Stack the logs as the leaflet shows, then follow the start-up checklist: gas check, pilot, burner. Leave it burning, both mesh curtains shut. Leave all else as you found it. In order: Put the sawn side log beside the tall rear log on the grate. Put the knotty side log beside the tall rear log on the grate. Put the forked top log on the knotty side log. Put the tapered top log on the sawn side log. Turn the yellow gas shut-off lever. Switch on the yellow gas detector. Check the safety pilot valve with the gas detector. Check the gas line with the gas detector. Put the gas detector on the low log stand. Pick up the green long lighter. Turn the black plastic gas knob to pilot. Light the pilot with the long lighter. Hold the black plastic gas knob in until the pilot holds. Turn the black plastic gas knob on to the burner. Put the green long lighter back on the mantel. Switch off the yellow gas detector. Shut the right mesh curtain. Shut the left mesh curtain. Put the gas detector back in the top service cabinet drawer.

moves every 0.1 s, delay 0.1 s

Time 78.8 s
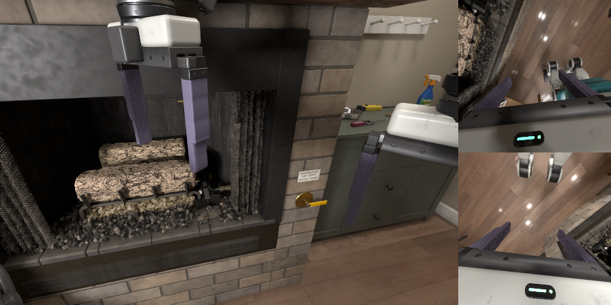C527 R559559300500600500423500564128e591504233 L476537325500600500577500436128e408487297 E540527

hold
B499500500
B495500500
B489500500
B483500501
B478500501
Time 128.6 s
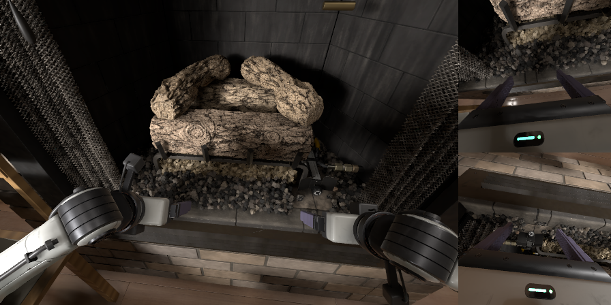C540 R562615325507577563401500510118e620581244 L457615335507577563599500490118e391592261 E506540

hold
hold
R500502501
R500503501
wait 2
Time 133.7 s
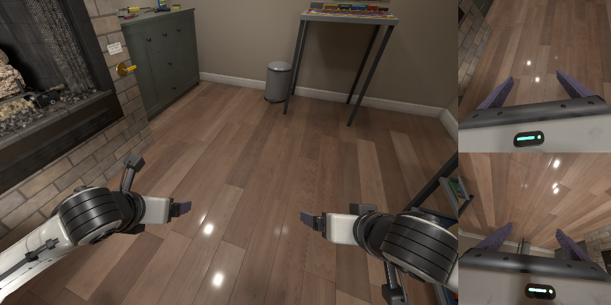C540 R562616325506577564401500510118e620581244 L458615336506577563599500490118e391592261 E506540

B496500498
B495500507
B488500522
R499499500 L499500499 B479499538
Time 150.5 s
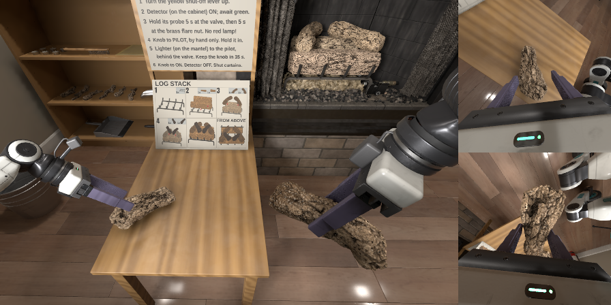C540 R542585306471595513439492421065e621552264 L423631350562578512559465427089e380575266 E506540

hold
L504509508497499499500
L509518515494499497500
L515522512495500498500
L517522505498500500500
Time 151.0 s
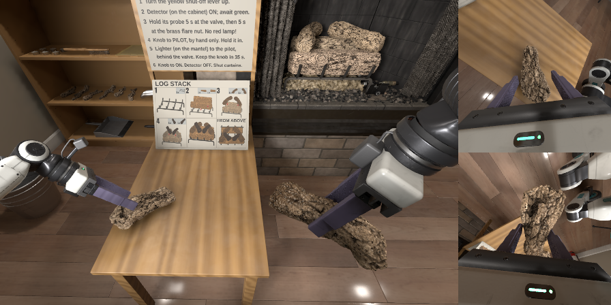C540 R542585306471595513439492421065e621552264 L425635353563577509558460429089e385577272 E506540

L515519502
L511514502
L506507501
hold
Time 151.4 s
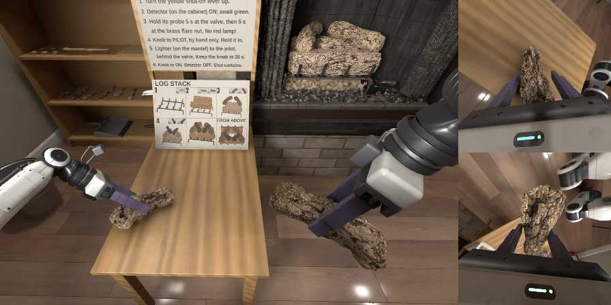C540 R542585306471595513439492421065e621552264 L431643355563577508558459430089e391580275 E506540

hold
hold
L500500500500500500460
L500500500500500500460
L500499500500500500460
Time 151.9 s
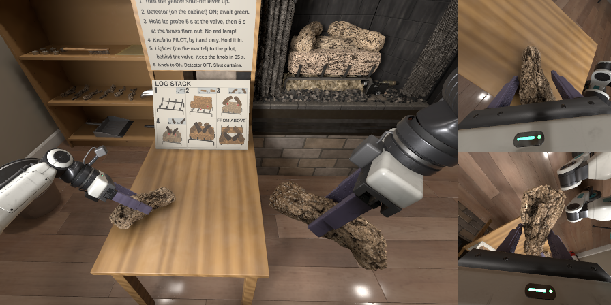C540 R542585306471595513439492421065e621552265 L432644355563577508558459430089e391581275 E506540

L500499500500500500460
L500500500500500500460
L499501501500499500490
L499501501500499500490
L499501500501500500490
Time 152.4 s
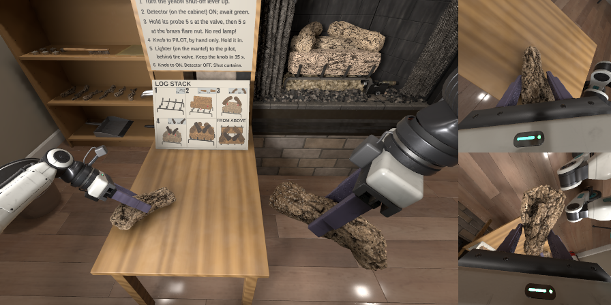C540 R542585306471595513439492421065e621552265 L432644355563577508558459430064e391581275 E506540

L499496500
L499487500
L502473500500500500500
L506459498500500500500
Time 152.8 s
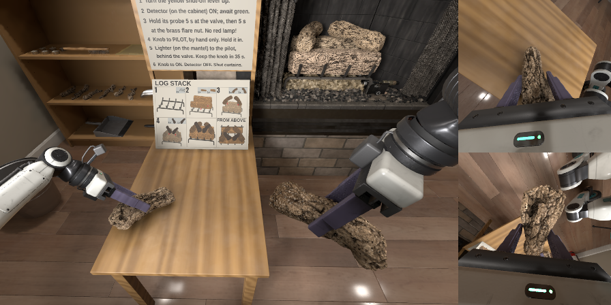C541 R542585306471595512439492421065e622552264 L432641354563577508559459430063e390580274 E506540

L511454492499501501500
L521457486499501503500e486486494
L527462480499501504500
L528466475500501504500
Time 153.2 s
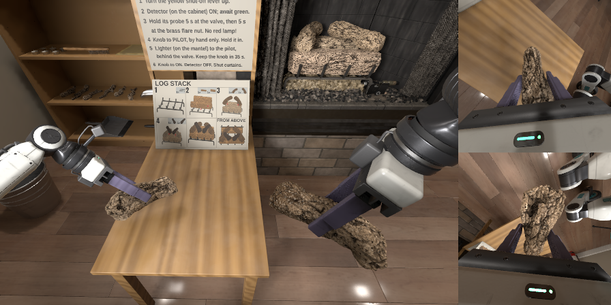C540 R542585306471595512439492421065e621552264 L439624350559580507560462430063e384575272 E506540

L526469471500501505500
L525470468501500505500
L523471466502500505500
L521474464502499505500
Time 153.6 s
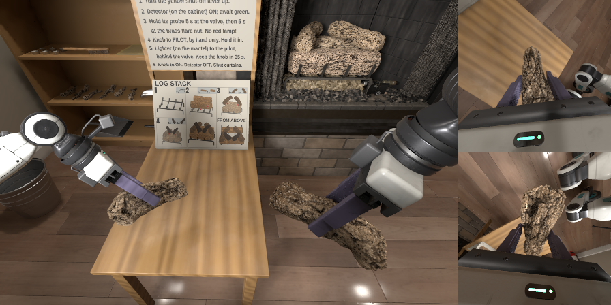C540 R542585306471595512439492421065e621552264 L450611337552585508564468430063e379571268 E506540

L519477462502499505500
L517479462503499505500
L513482466504499504500
L509487474503499503500
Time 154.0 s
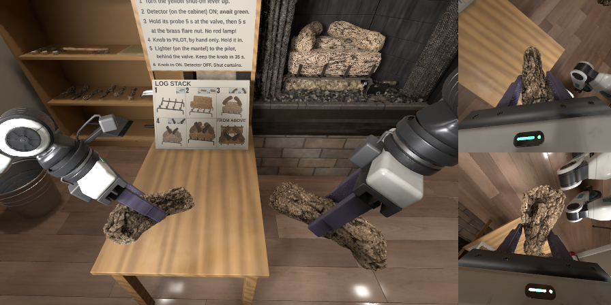C540 R542585306471595512439492421065e621552264 L458601319543589515568479430063e374565264 E506540

L506492483501499502500
hold
hold
hold
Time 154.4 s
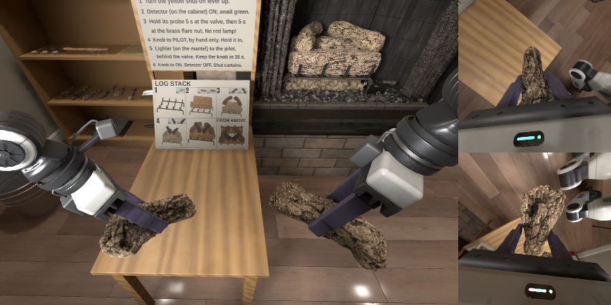C540 R542585306471595512439492421065e621552264 L460600315541590516569481431063e374564264 E506540

B500500497
B499500490
B497500481
L500497499 B495500470
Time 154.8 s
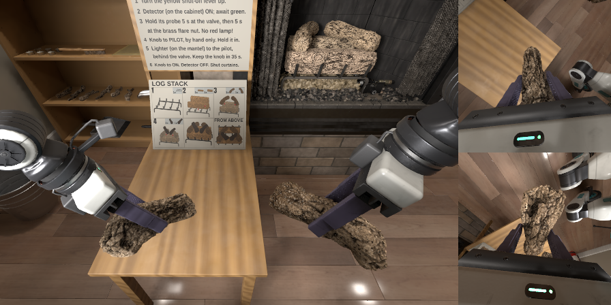C541 R542585306471595512439492421065e621552264 L460600315541590516569480431063e374564264 E506540

R501497499 B494500460
B493500451
R501498499 L500497500 B492501443
B491501437
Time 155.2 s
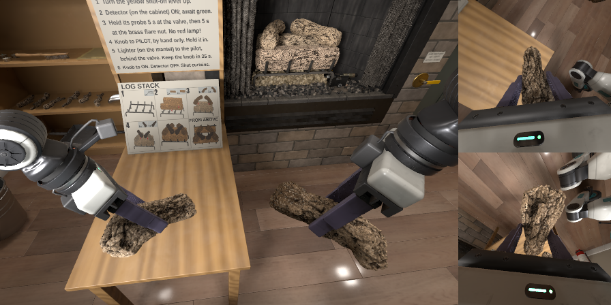C540 R542585306471595513439492421065e620552267 L460600315541590516569480430063e373564261 E506540

B490501431
R501497499500501500500 B490500427
L501497500 B489500423
B489501422
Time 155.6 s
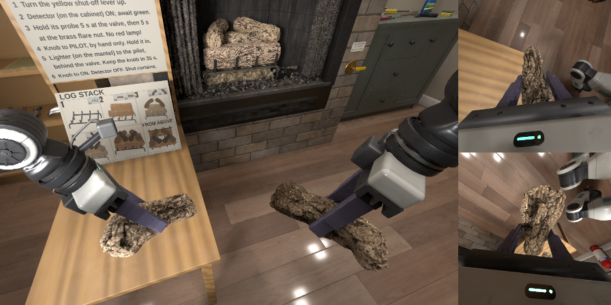C540 R543585306471595513438492422065e620552268 L460600315541590516569480430063e372565261 E506540

B489501422
L499498499 B489501423
B489501426
B490501430
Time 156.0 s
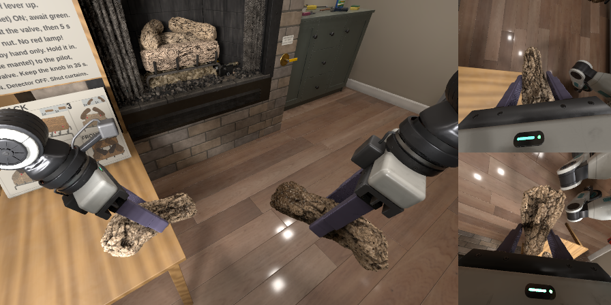C540 R543585306471595513438492422065e620552268 L460600315541590516569480430063e373565261 E506540

R500498500 B491500435
R500498500 B492500441
B493500449
B494501458
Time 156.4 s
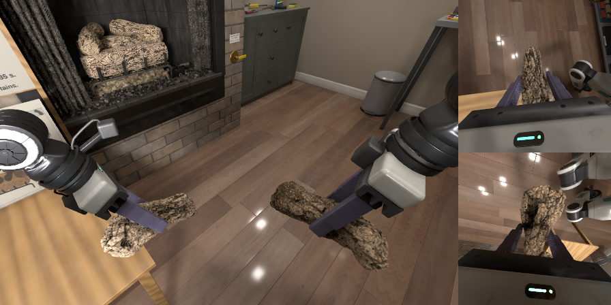C540 R542585306471595513438492422065e621552267 L460600315541590516569480430063e373565262 E506540

B495501468
R499498500 L498497499 B497500477
B498500487
R499497500500499500500 B502500493
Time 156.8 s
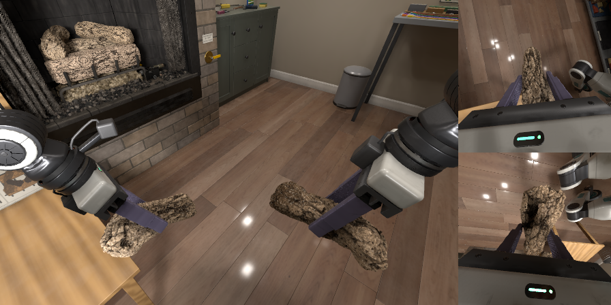C540 R542585306471595513438492422065e621552265 L460600315541590516569480431063e374565263 E506540

R499497500 B512500487
B525499471
R502499500 B537498454
B547497442
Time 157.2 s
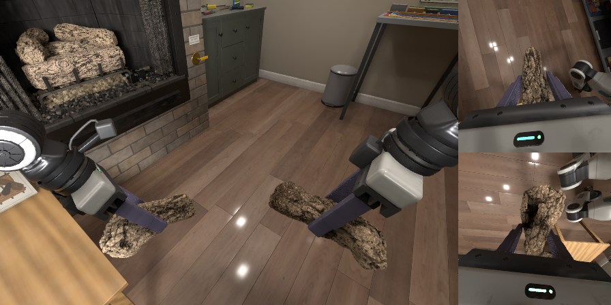C540 R542585306471595513439492421065e622552265 L460600315541590516569481430063e374564264 E506540

L501498500 B553497435
R501498500 B554497433
B552497436
B546497444
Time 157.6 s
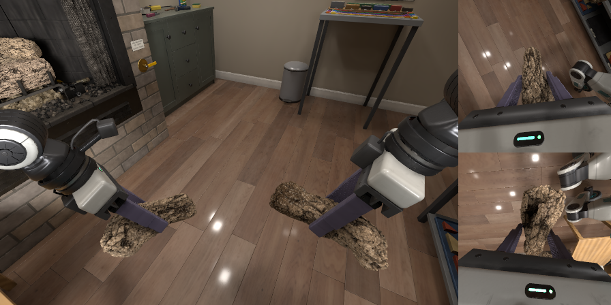C541 R542585306471595513439492421065e620552264 L460600315541590516569480430063e373565258 E506540

B536498455
L499497499 B524499469
R499497499 B511500486
L498497499 B504500499
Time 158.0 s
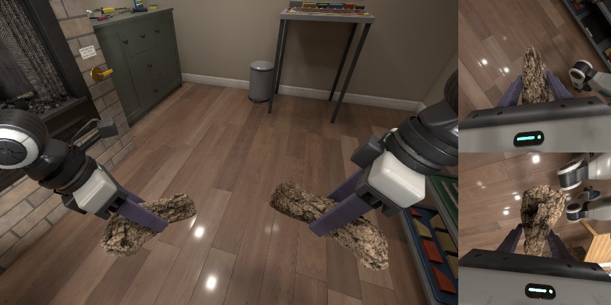C541 R542585306471595512439492421065e621552264 L460600315541590516569480431063e374565264 E506540

B504500507
B510500512
B517501516
B523501521
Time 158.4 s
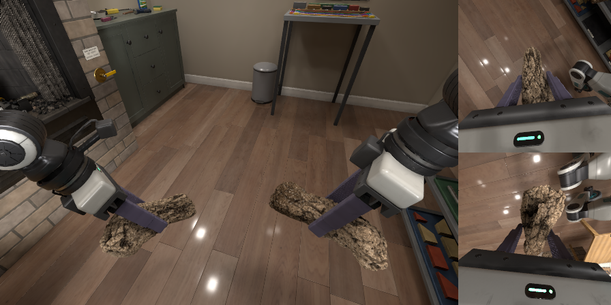C540 R542585306471595513439492421065e622552263 L460600315541590516569481430063e374564264 E506540

R499497500 B528501525
B532500530
R500498500 L499498499 B537501534
B541501538
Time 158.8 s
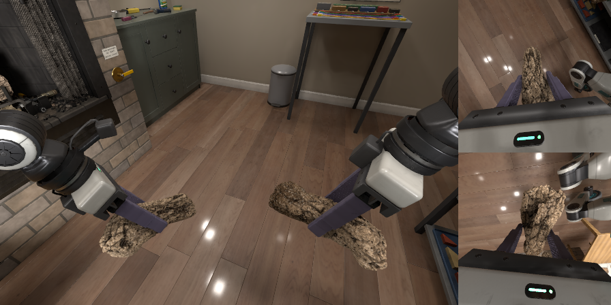C540 R542585306471595513439492421065e622552261 L460600315541590516569480431063e374564263 E506540

B545502542
B549502547
B553503550
B556503553
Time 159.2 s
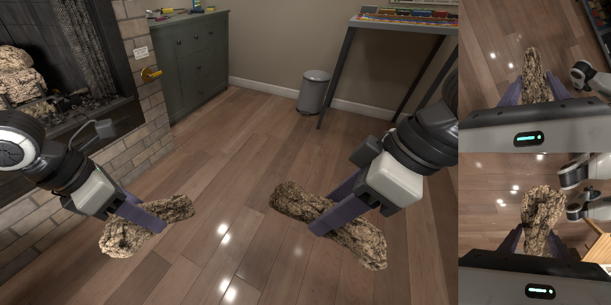C540 R542585306471595513439492421065e622552259 L460600315541590516569481431063e374564263 E506540

B559503556
B562503559
B565504562
B567504564
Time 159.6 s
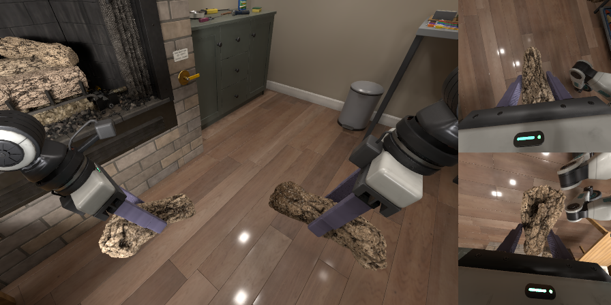C540 R542585306471595513439492421065e622552258 L460600315541590516569481431063e374564263 E506540

R499497500 B569504565
B571504567
B572505568
B573505569
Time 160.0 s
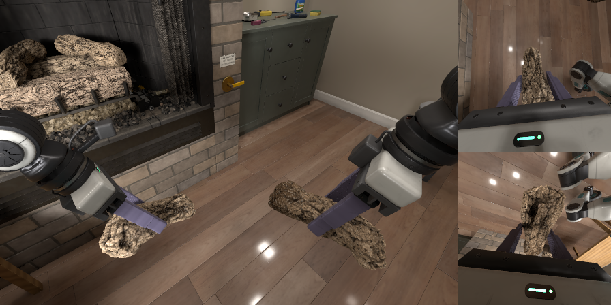C540 R542585307471595512439492421065e622552257 L460600315541590516569480431063e374564263 E506540

B573505569
B573504569
B572504569
B572505569
